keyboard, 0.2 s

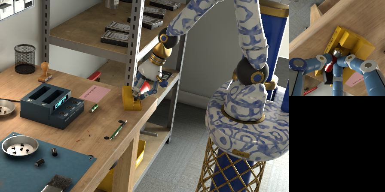R 65 830 1586, -34 94 1, -94 -34 -6, 7, tips 0 -18 146, 8 5 144, -5 5 146. Camera 870, 5 46 88, 99 -11 0

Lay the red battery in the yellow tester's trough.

> a2 f3 s1 x7
